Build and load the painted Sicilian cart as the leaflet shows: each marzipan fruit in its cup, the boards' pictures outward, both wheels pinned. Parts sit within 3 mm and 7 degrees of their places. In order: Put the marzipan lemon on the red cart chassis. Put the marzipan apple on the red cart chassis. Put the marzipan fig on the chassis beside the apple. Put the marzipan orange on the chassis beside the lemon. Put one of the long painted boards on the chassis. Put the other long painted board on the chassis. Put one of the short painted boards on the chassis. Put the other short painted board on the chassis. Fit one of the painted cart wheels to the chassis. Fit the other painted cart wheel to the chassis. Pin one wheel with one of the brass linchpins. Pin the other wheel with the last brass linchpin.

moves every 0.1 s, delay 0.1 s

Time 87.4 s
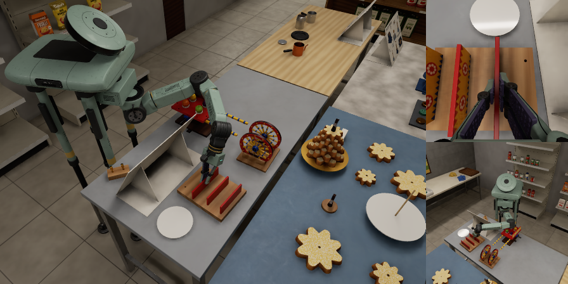C545 R498773461473590465422501562007e492719570

hold
R500491500
R500482500501499500500
R501472502501497498500
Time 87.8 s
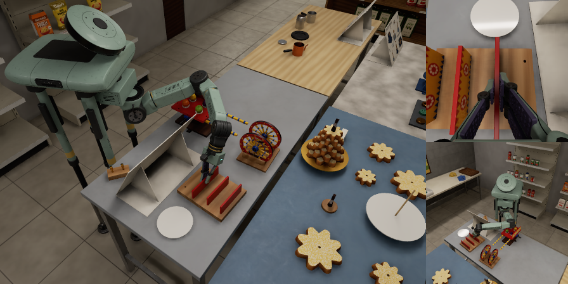C545 R498769461473590465421500562007e492718570

R503465504502495496500e496491502
R508460512503491492500e497496508
R513458520503486488500e495496514
R517460528503481485500e493495520
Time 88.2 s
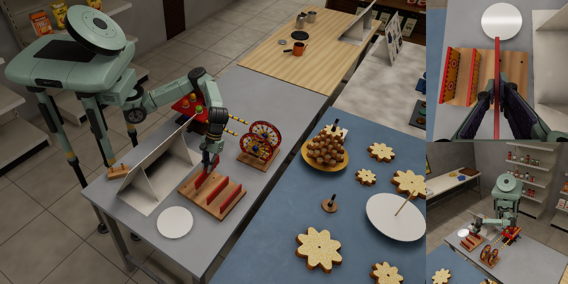C545 R502753466488593466414508551007e490714573

R520461536503478483500e490494524
R520466540503477483500e489494526
R519469544502476484500e486492527
R516471547500475486500e481489532
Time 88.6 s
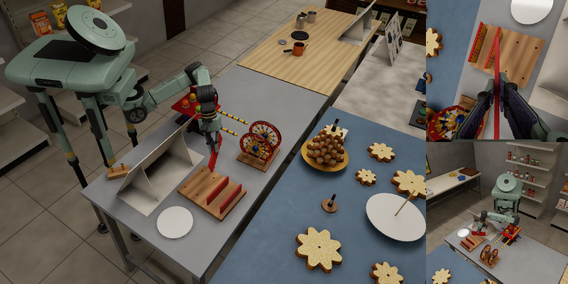C545 R510738483522593471407529521007e485712585

R511475549499475490500e483495530
R505477552499475494500e481496531
R498481552498476498500e477494531
R491483554497475501500e473493533
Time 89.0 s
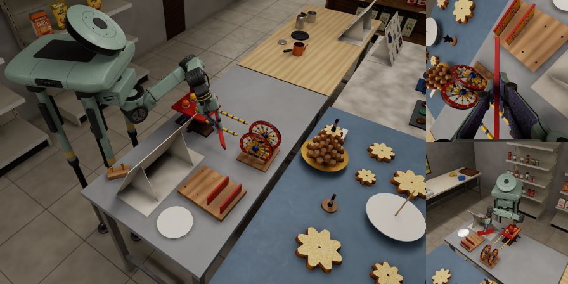C545 R512727505541589480409539485007e476709599

R484487552496477504500e470494534
R478491551495477506500e464493535
R473495549494478508500e463498535
R469498547492479509500e465506534
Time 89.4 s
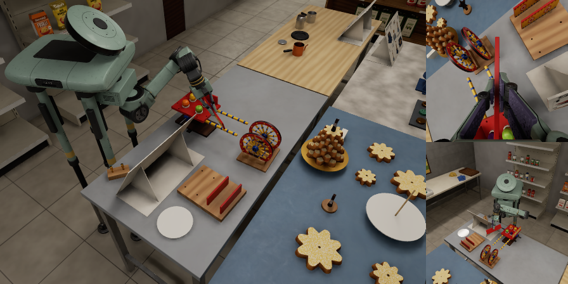C545 R503723527541590487417530453007e461708614

R466501545491480509500e465513534
R464505543491482508500e460516534
R462510541490483507500e445515536
R463515539489485505500e439522535
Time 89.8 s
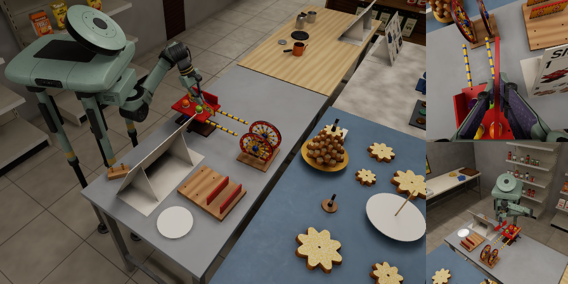C545 R489725545536592484432514428007e443714629

R463521536489487504500e430527533
R469527528491492503500e443533524
R477529520493496502500e459538517
R487526512e478532510
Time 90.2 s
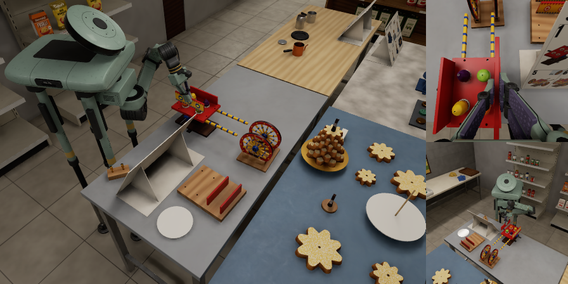C545 R475735558536590476442502418007e419728640

R494520506498500501500
R498511501
hold
hold
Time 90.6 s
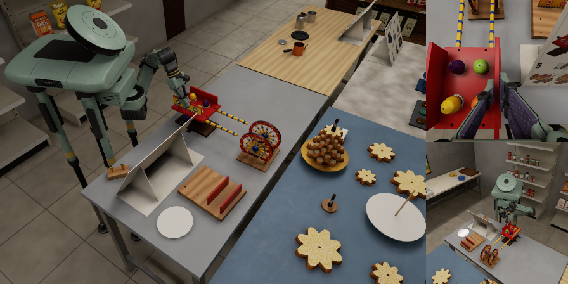C545 R474741559535590475442500418007e416734642

hold
R500501500
R500503500
R500504499
R500505499
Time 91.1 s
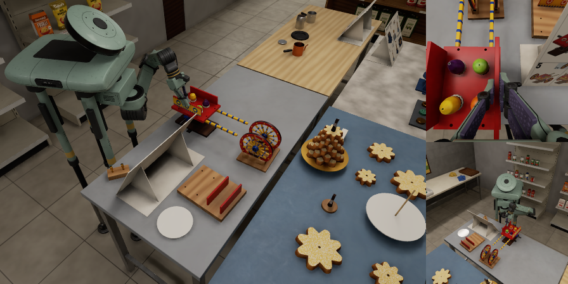C545 R474742559535590475442500418007e416735642

R500505500
R500505500
R500504500
R500504500
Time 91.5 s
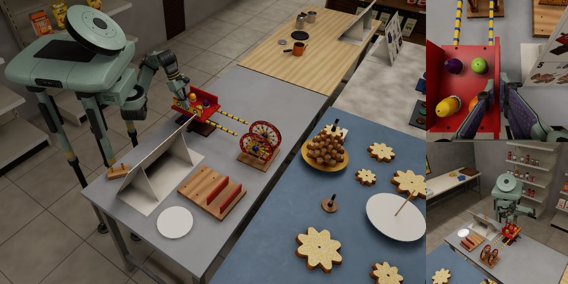C545 R474744559535590475442500418007e416736642

R500505500
R500505500
R500503500
hold
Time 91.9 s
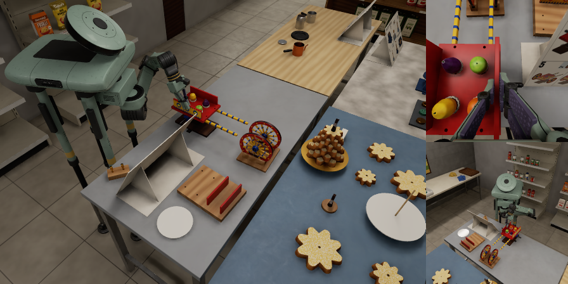C545 R474745559535590475442500418007e415738642

R500501500
hold
hold
R500500500500500500511
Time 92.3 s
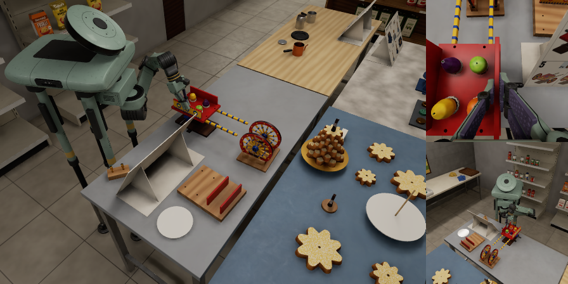C545 R474746559536590475442500418007e415738642

hold
hold
hold
hold
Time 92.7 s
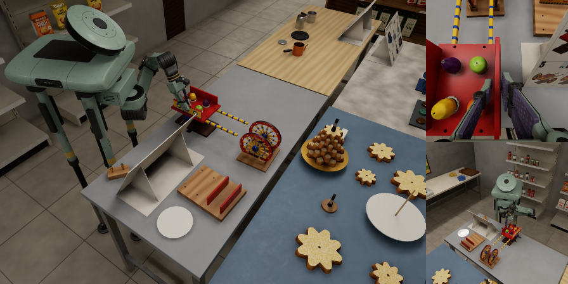C545 R474746559536590475442500418018e415738642

hold
R500492500
R500484500
R500479500501501500500
R501480499502503499500
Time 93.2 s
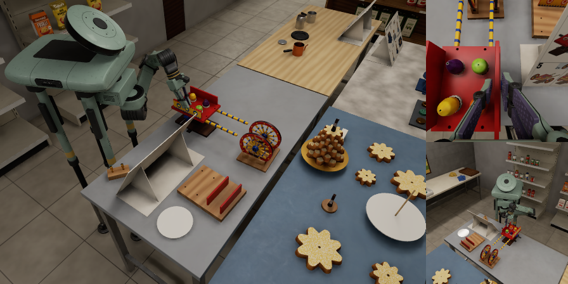C545 R474740559536590475442500419018e416734641

R505481497505507498500
R509483495509511497516
R514483492513516496500e513465490
R518482490517522495500e517461486
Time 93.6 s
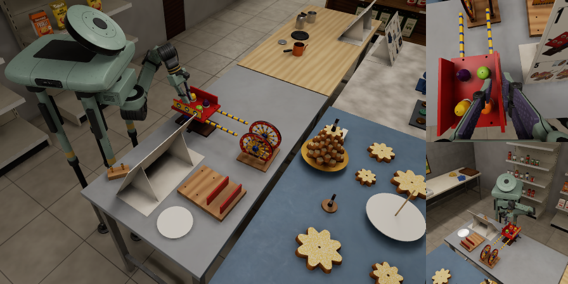C545 R477732557536591480430512430025e422723639

R522482487519528494500e532469483
R525483485518532494500e541481482
R528484484517535495500
R527486484516534496500
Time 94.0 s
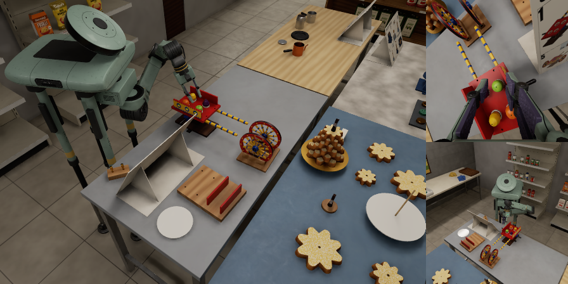C545 R488725551536593489409532473034e438713631

R526486483515534497500e526482480
R525487482513532498500e521481480
R523489483510527499500e522487481
R520491485508522500500e524492481
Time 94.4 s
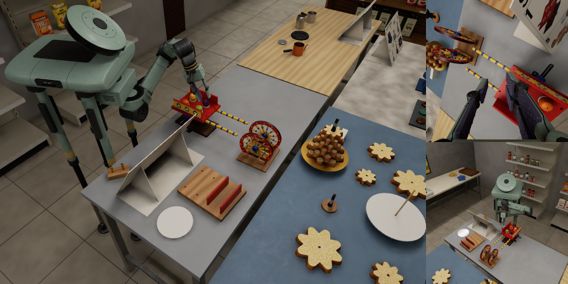C545 R499719544533594491409534523034e450707622

R514494488506514500500
R510496490504509499500
R505499495
hold
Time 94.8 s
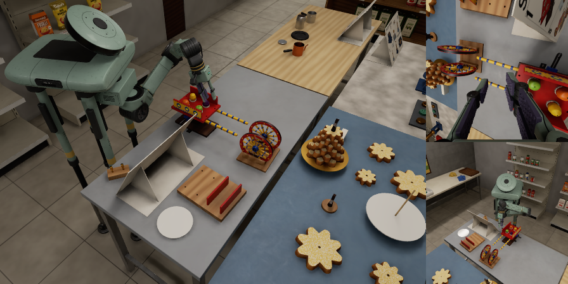C545 R503717540532595492414532539034e455705617

hold
R500500500500500500500
hold
R501500498
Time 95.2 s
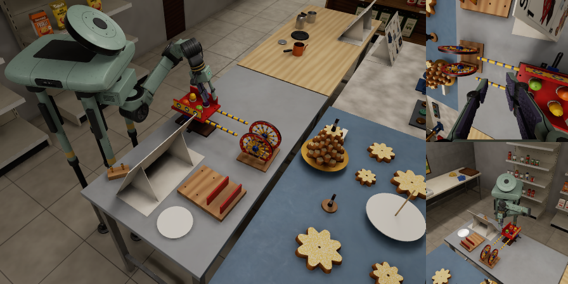C545 R503718540532595492414532539034e455705617

R503502493499501502500
R506506485498503503500
R509509478498504505500
R511512470498505506500
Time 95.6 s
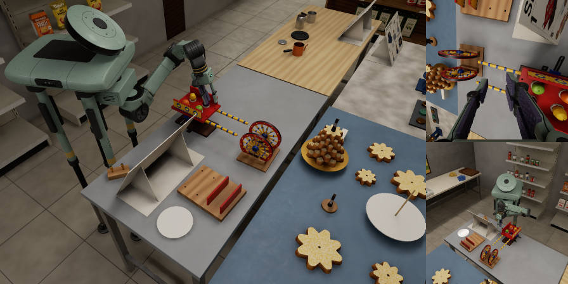C545 R506720534527596489414529541034e460705614

R513515462497506508500
R514518456497506509500e528500471
R514521450497506509500e529500466
R512523446498506509500e529501462
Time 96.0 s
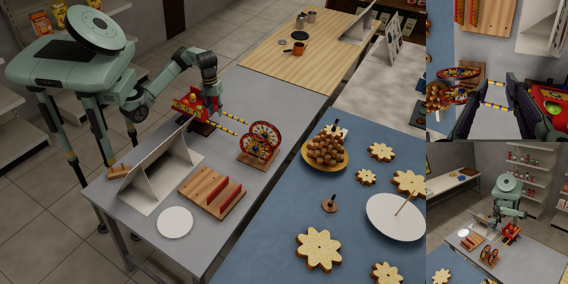C545 R511727516513598484414519548034e472705601

R510527441498506509500e529502456
R508529440499506508500e526501453
R505529440499505507500e523502452
R502530439499505507500e520501450
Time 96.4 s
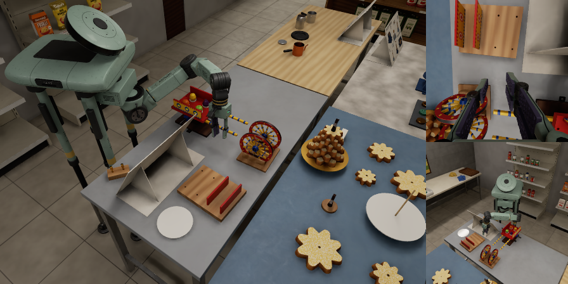C545 R515739490498598483417508555034e484706581

R500530441500504505500e515502451
R498529445501503504500e510501453
R496526450501503502500e507501455
R496523456500503501500e504501460
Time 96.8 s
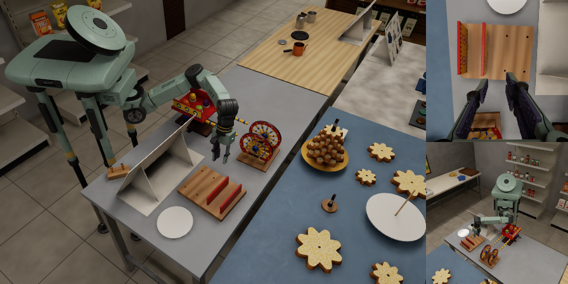C545 R514752467490598485420501559034e489707560

R495521461500502501500e502501465
R495518467501502500500e499500470
R496513475e499500477
R497509482e499500484
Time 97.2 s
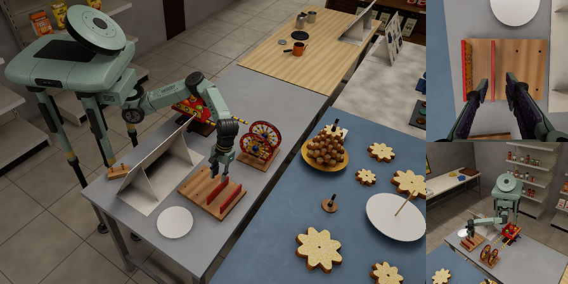C545 R512759453489598487422499562034e489707546

R499505489e499500491
hold
R500500500
hold
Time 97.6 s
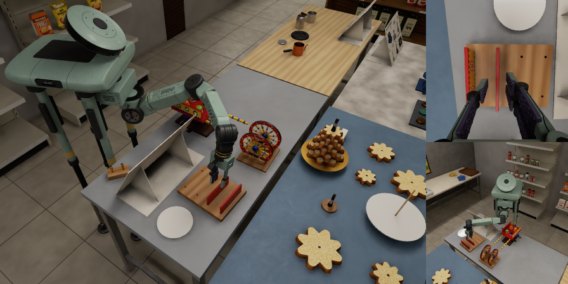C545 R512761450489598486421500562034e489707543

hold
R500507500500501500500e504508501
R500514500e508517502
R500519500e510522503
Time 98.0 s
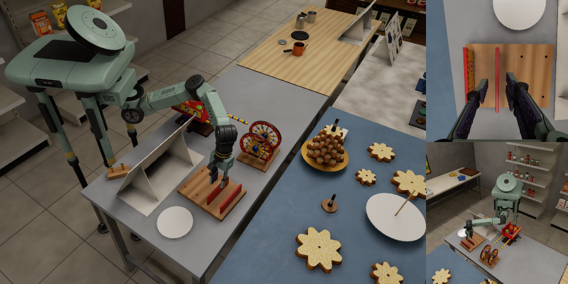C545 R512764450489598486422500563034e490710544

R500520500e509523503
R500518500e506517502
R500515500
R500508500
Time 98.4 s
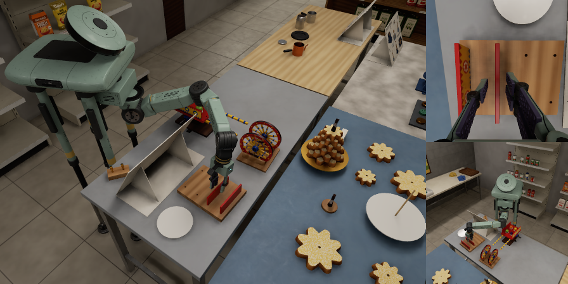C545 R512771450489598486422500563034e493718545

hold
hold
R500500500500500500466
hold
hold
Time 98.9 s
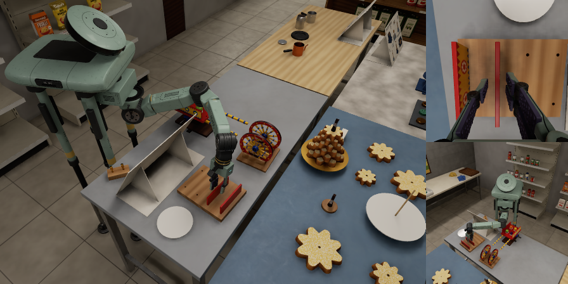C545 R512772450489598486422500563030e493718545

hold
hold
hold
hold
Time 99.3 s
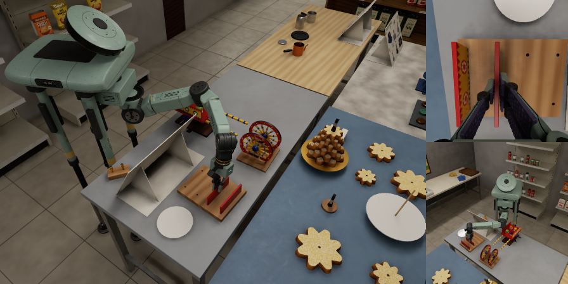C545 R512772450489598486422500563008e493718545

hold
hold
hold
hold
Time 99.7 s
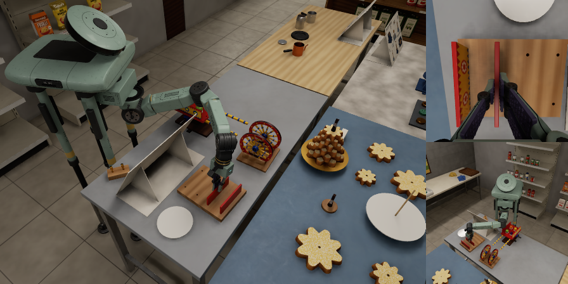C545 R512772450489598486422500563007e493718545

hold
R500491500
R500482501
R499470501
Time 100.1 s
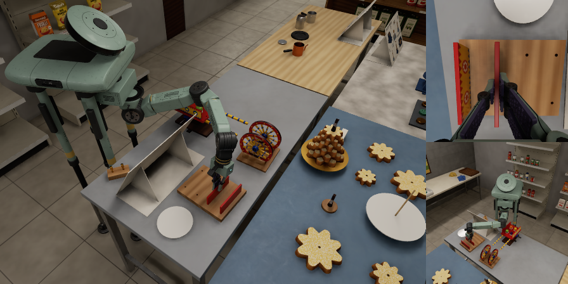C545 R512768450489598486422500563007e493716545

R500462502
R500460505501497499500e496490498
R501461508501493499500e497492500
R502461512502485499500
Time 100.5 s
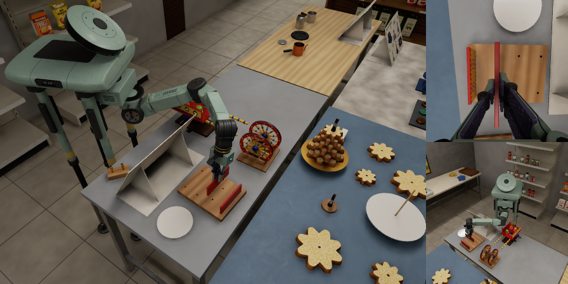C545 R512752452491599486419500559007e491712544

R502459517502476499500e493481509
R502460522502468499500e494484514
R503462526501464498500e495488518
R504466528500462498500e493487522
